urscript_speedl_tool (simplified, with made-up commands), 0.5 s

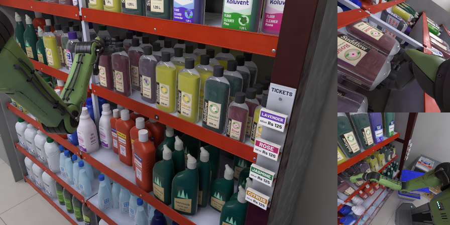R -218 309 1196, 73 13 67, -67 0 74, 44, tips 15 17 124, 21 77 126, 4 77 125, -13 77 122. Base. Camera 534, 0 46 89, 100 0 0

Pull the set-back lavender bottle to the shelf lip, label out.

speedl(in_tool([0.006, -0.081, -0.110, 0.00, -0.01, 0.01]), a=5)
rq_move(136)
set_thumb([0.000, 0.000, 0.000])
set_index([0.000, 0.000, 0.000])
set_middle([0.000, 0.000, 0.000])
set_ring([0.000, 0.000, 0.000])
set_base([0.000, 0.000, 0.000])
